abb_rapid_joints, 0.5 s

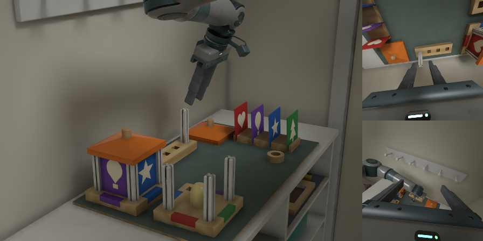R joints 68 25 -33 140 -122 100 44, 550 -38 623, 65 57 -50, 66 -75 0, 128. L joints 73 19 -95 84 52 -78 94, 716 90 180, 35 14 -93, -37 93 0, 42. Torso joints 875. Camera -307 895 577, 76 -56 -34, -60 -80 -1
T_ROB_R: MoveAbsJ [67.7,24.9,-32.8,139.9,-122.2,100.5,43.6], vmax, fine, tool0;
T_ROB_R: g_MoveTo 128.0;
T_ROB_L: MoveAbsJ [72.5,18.6,-95.2,83.7,51.5,-78.3,94.4], vmax, fine, tool0;
T_ROB_L: g_MoveTo 42.1;
Set_torso [875.1];

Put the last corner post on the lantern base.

T_ROB_R: MoveAbsJ [67.7,24.9,-32.8,140.0,-122.1,100.4,43.6], vmax, fine, tool0;
T_ROB_L: MoveAbsJ [71.7,16.1,-96.3,76.3,51.4,-73.9,91.5], vmax, fine, tool0;
